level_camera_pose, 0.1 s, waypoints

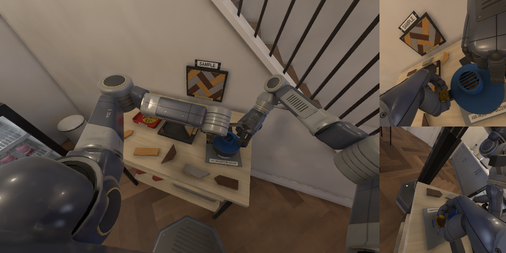R 243 445 329, 0 100 0, -74 0 -68, 22, tips 16 28 124, 23 66 125, 6 65 125, -10 40 64, -21 39 58. L 89 445 349, 0 100 -1, -3 -1 -100, 25, tips 15 -25 124, 24 -63 126, 6 -65 125, -10 -40 66, -21 -39 59. Base. Head 20 47. Camera 559, 0 73 68, 100 0 0
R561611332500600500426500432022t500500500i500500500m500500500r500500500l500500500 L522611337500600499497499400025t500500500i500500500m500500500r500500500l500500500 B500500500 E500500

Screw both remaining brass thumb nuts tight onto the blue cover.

R561611332500600500400500492008t500509497i500497499m500495498r500500495l501501497 L522611337500600499436500423007t501486497i499504498m500508498r500500496l501499496 B500501501 E495500
